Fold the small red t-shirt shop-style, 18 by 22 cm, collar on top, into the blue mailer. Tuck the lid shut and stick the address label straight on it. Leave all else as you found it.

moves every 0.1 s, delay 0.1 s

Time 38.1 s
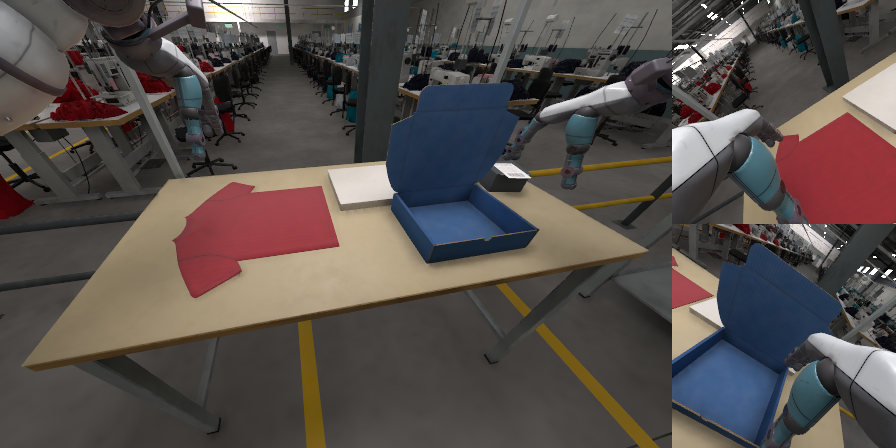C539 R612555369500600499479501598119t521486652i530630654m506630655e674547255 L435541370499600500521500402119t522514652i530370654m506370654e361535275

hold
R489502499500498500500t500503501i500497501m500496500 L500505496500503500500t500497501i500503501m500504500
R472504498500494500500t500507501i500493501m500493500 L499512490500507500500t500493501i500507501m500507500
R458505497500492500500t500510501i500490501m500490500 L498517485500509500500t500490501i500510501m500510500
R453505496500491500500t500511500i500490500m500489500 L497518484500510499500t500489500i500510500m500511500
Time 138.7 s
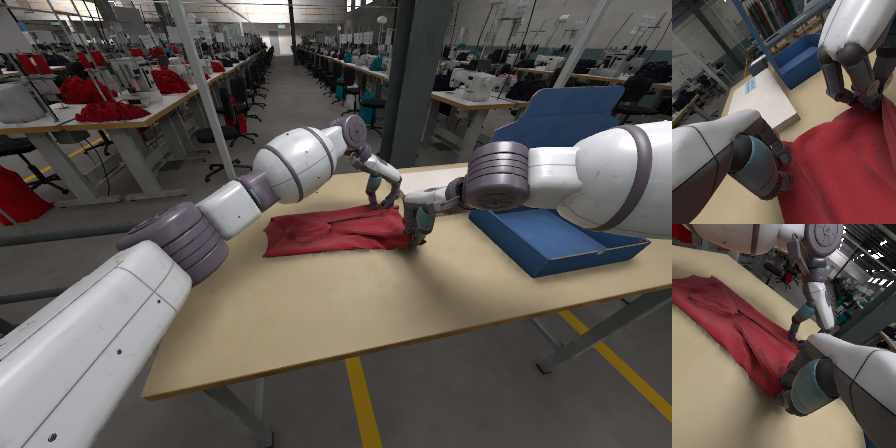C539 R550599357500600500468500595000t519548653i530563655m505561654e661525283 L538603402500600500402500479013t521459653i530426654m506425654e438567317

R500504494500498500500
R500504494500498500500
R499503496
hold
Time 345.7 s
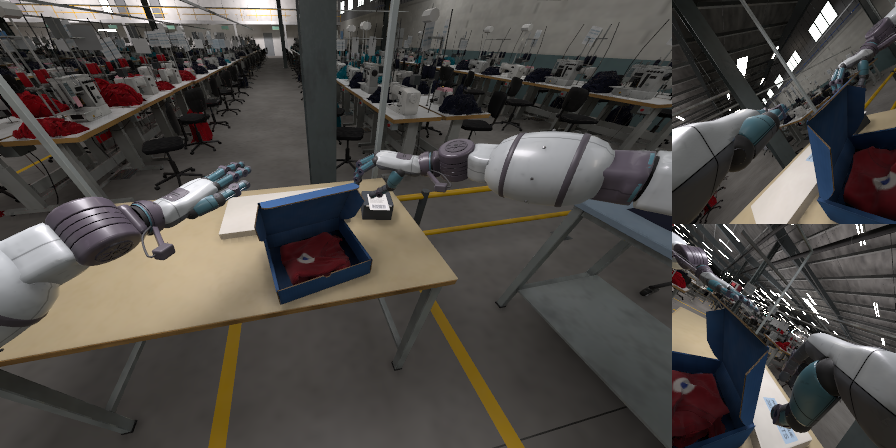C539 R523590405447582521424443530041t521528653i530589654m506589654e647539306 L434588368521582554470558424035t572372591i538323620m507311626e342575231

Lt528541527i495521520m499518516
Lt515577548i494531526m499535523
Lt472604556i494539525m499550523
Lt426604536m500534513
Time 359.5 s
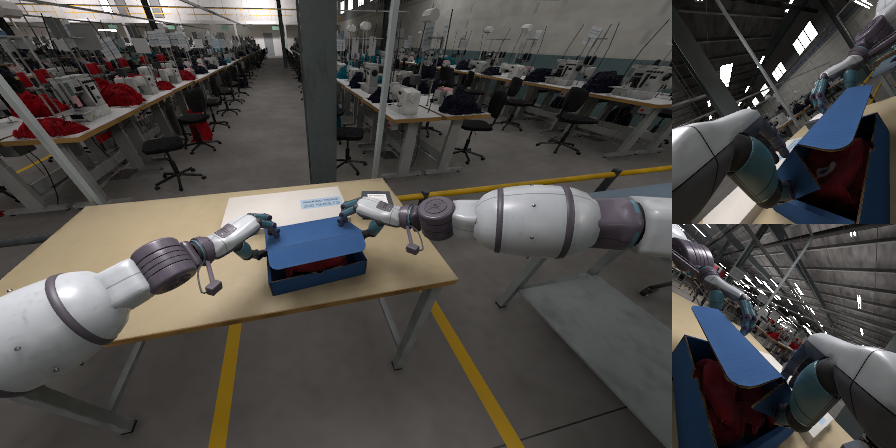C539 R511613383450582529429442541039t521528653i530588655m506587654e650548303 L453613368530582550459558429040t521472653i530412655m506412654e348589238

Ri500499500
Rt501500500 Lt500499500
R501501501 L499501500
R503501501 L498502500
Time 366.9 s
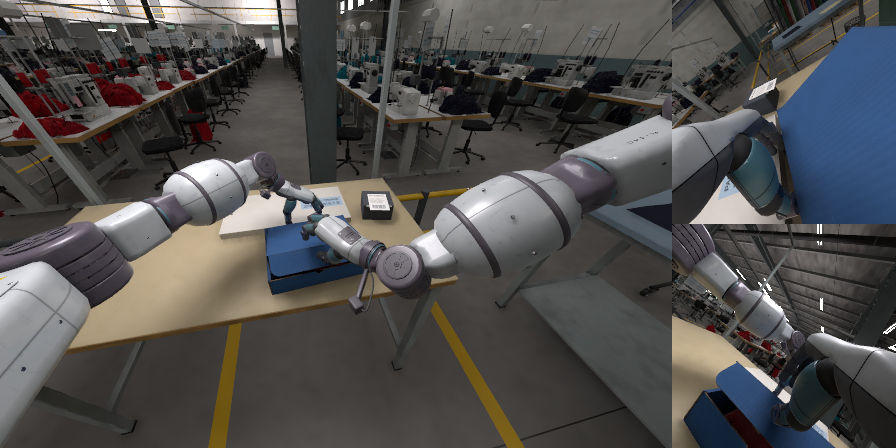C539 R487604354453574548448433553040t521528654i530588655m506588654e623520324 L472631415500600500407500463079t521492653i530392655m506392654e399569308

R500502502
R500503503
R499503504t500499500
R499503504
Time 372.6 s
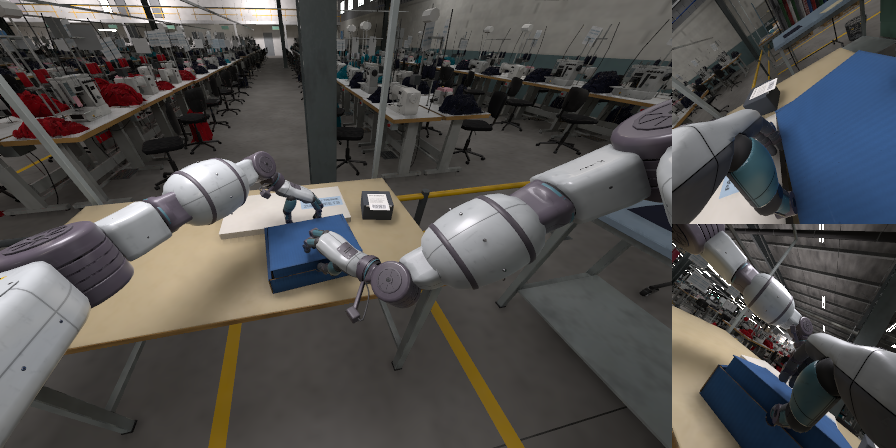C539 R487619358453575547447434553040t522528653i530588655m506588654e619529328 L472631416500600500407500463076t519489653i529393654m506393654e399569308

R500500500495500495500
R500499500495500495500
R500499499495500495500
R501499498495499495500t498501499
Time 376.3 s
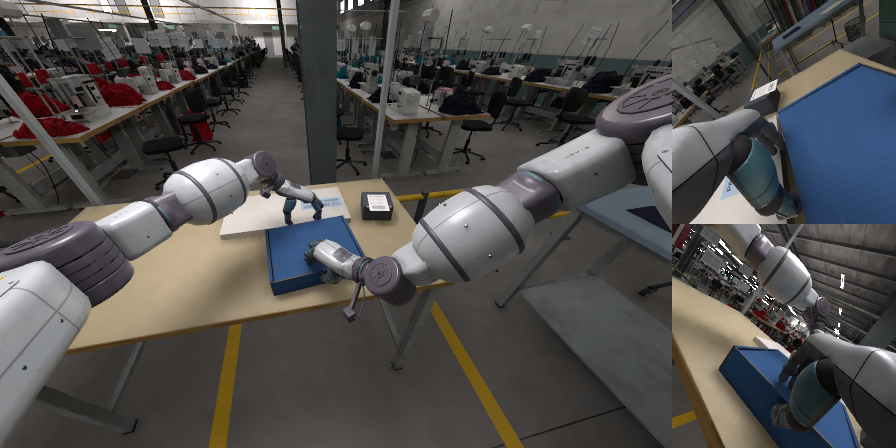C539 R488628356465586537439449561038t521528654i530586655m506586655e613524331 L472630416500600500407500463078t521491653i530392655m506393654e399569308

R502482499t501510498i500493499m500494499 L500484500t500489500i500510500m500511500
R503483500t500502500i500499500m500497501 L499484500t500490500i500511500m500511500
R510484507502503501500t500504499i500498499m500501500e515495490 L499486498t500491500i500511500m500511500
R519485514503507503500t499497500i500503500m500501500e521501487 L498487495t500491500i500511500m500511500e492492497
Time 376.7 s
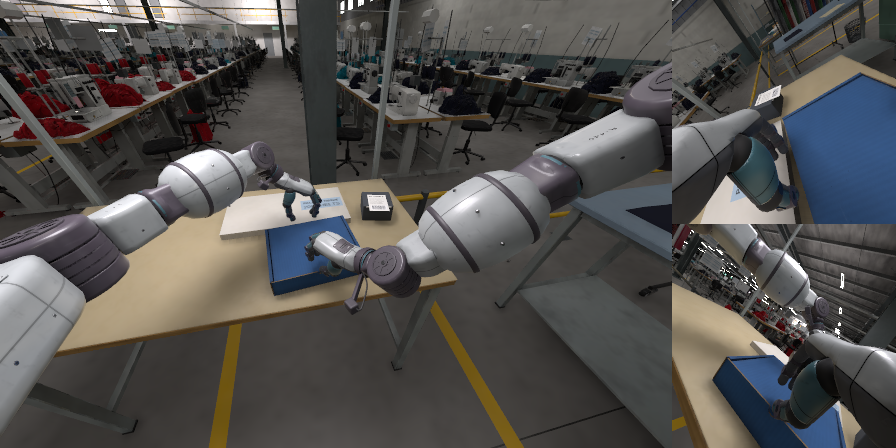C539 R489621355465586536439450561025t522536653i530580654m506582654e615517329 L472623416499600500407500463053t521478653i530404655m506406654e399566308

R524487518504509504500t499498500e523504486 L498488492t500492500i500506500m500505500e490491496
R524484519505508504500e522503486 L498484493t500498500i500506500m500504500
R525488518504508503500 L497491491t500497500
R524487519504509503500 L497489493t500499499i500504499
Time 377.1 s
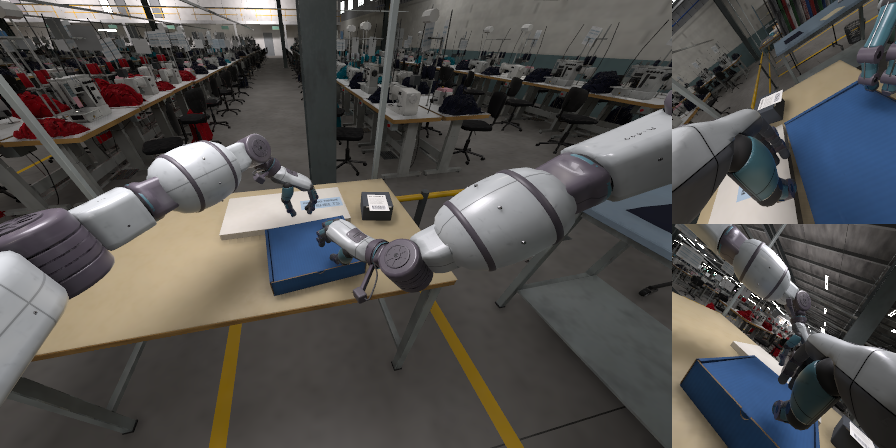C539 R497615362465583544448444564029t521534653i530583654m506583654e624518323 L471618413499600500407499463034t522469653i529414655m506415655e395563307

R524487519504509503500 L497488493t500493498i500505498m500503499
R523487518505509503500 L497488492t500499500i501500500m499500500
R524487518505509503500 L497488492i500498501m500499500
R524489518505509503500e516506489 L498489492
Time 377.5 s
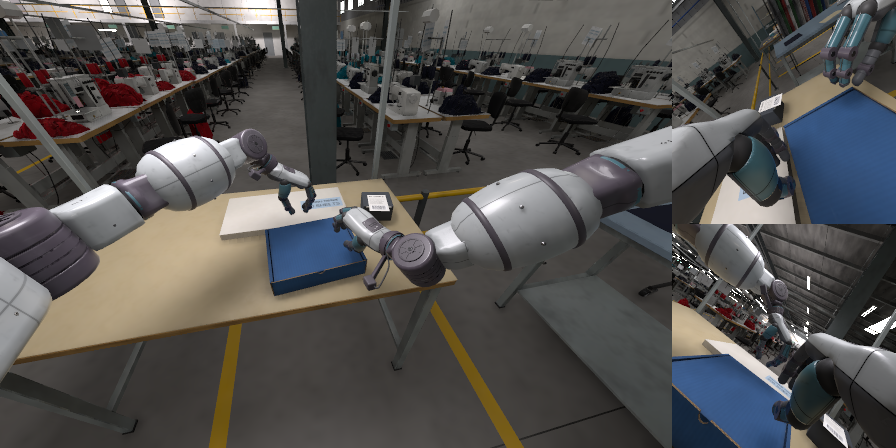C539 R507609371467578553459438566030t521533653i530583654m506583654e632519318 L470613410499600500407500463026t522465652i530420654m506418654e391561305

R526496520505508503500e514511490 L498492494i500499500
R527504521505508502500e511514493 L499495496
R527510522504508501500e507515496 L499498497
R527509523505509501500 L499497498
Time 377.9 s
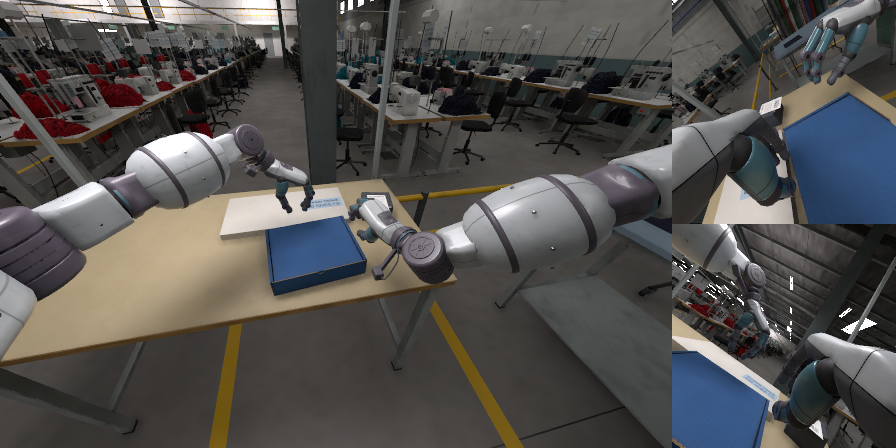C539 R518607379471573562469432566030t521533653i530583654m506583654e637522314 L469610408499600500407500463030t521468653i530417655m506417654e388560304

R528509522505509502500 L498497497
R528509521505508502500 L498497497
R528510521505508501500 L498497497
R528509521505509501500 L499497497
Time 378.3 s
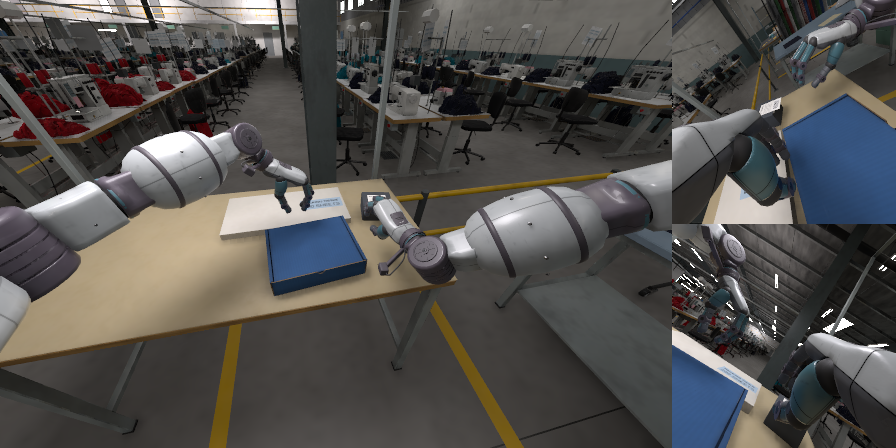C539 R529610389477568569479427565030t521533653i530583654m506583654e640528313 L468609406499600500407500463031t521468653i530417655m506416654e387559303

R527509521505509501500 L499497497
R525509521505508501500 L499497497
R516511520504506501500
R506512518
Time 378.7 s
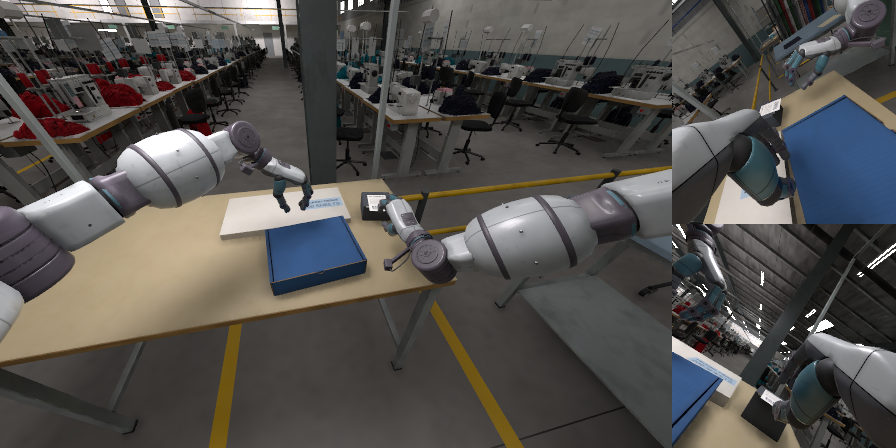C539 R541614399484563576488422562030t521533653i530583654m506583654e640532313 L468607405499600500407500463031t521468653i530417655m506416654e386559302

R499512518502502500500
R499512517503502500500
R499512517503502500500e487512512
R500512517503502500500e488512511
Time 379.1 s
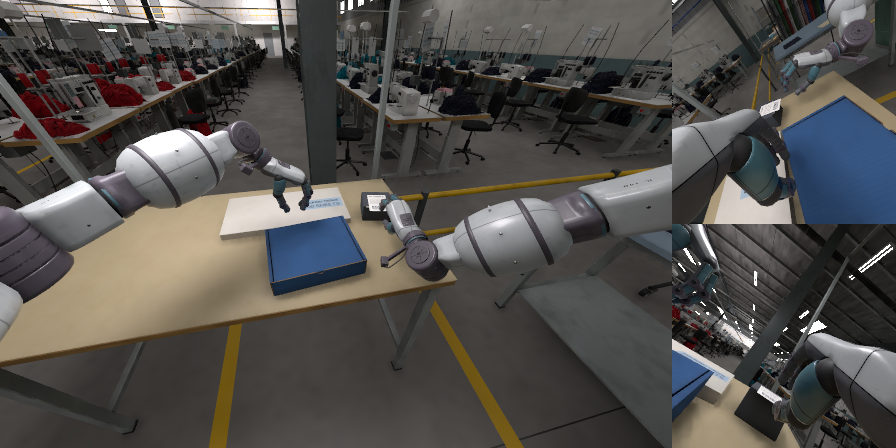C539 R542619406487560579491420559030t521533653i530583654m506583654e635535318 L468607405499600500407500463031t521468653i530417655m506416654e386559302

R500511517502502500500e487510511
R500510516502502500500e488508510
R499506510
hold
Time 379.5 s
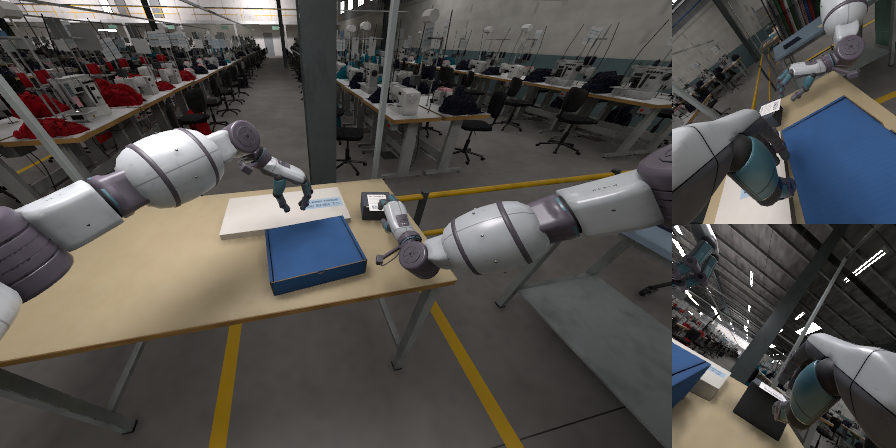C539 R542623413489557581493418557030t521533653i530583654m506583654e630539322 L468607405499600500407500463031t521468653i530417655m506416654e386558302

hold
hold
R500500500
hold
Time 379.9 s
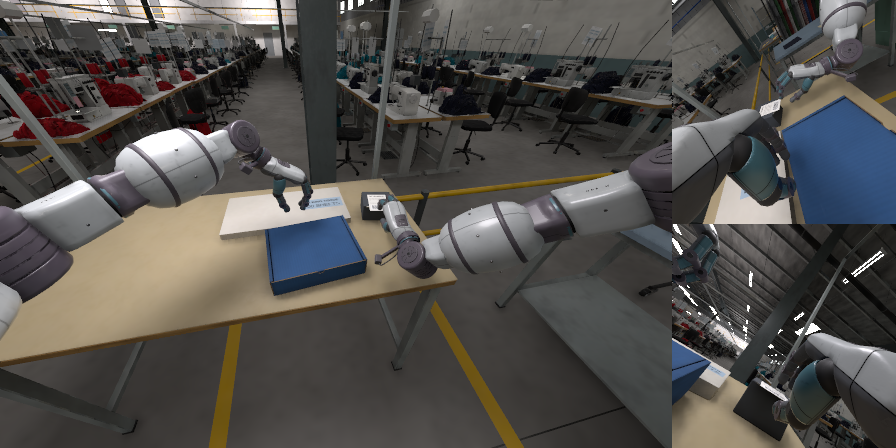C539 R542624414489557581493418557030t521533653i530583654m506583654e629539323 L468607405500600500407500463031t521468653i530417655m506416654e386559302

R499502503501500500500
R499504506502500501500
R499507509503501501500
R499507511503501500500
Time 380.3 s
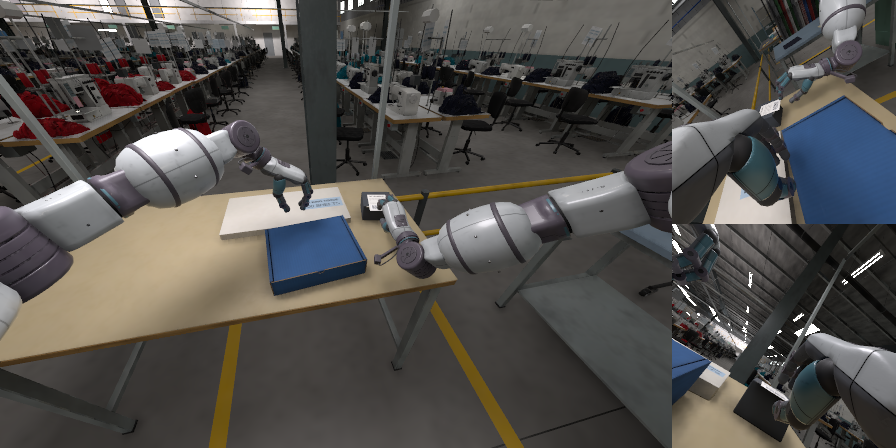C539 R542624416489556582493417555030t521533653i530583654m506583654e628540323 L468607405500600500407500463031t521468653i530417655m506416654e386559302

R499505511503500500500
R500503510
R501501510
R501500510
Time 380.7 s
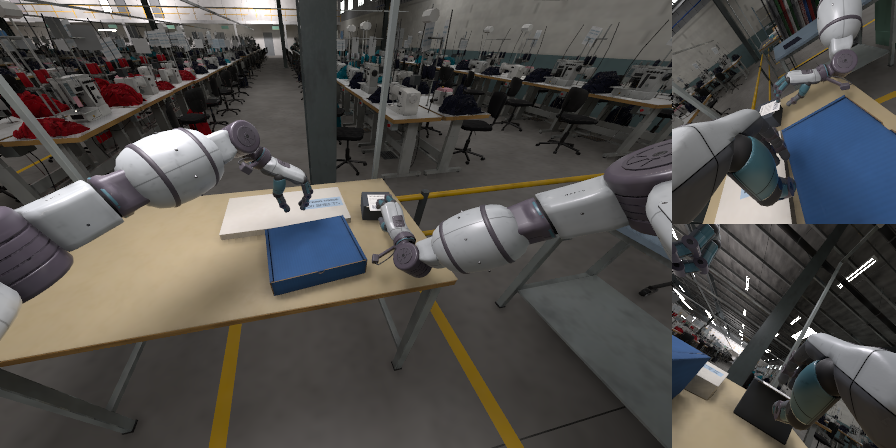C539 R541627420489553584494415552030t521533653i530583654m506583654e625543325 L468607405499600500407500463031t521468653i530417655m506416654e386559302

R500500510
R500500510
R500500510
R501500510
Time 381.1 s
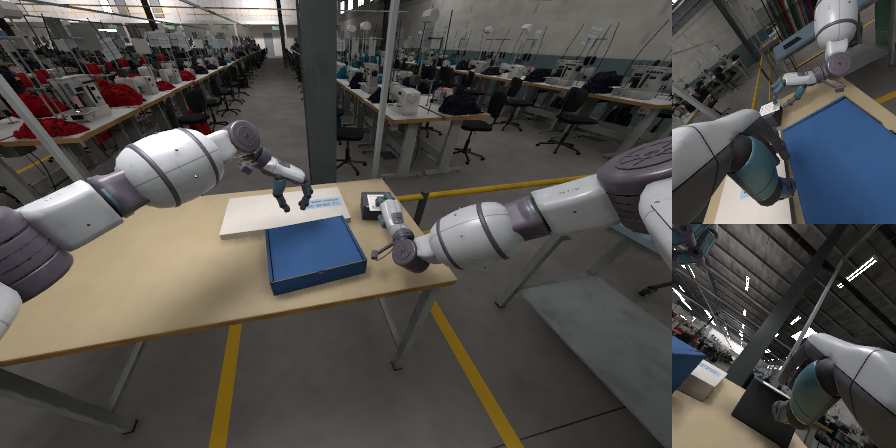C539 R541627424489553584494415552030t521533653i530583654m506583654e624543327 L468607405499600500407500463031t521468653i530417655m506416654e386559302

R500500508
hold
hold
hold
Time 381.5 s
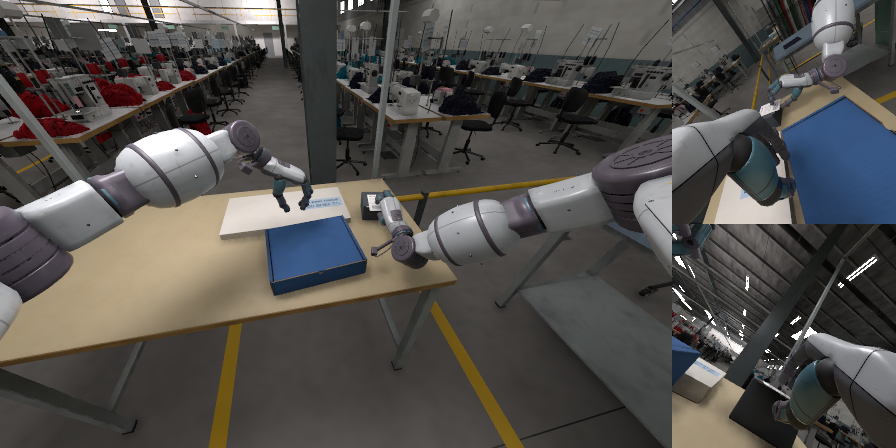C539 R541627427489553584494415552030t521533653i530583654m506583654e622543327 L468607405499600500407500463031t521468653i530417655m506416654e386559302

hold
Rt500501500m500499500
Rt500504500i500497500m500496500
hold
Rt500504500i500496500m500496500
Rt500503500i500496500m500496500
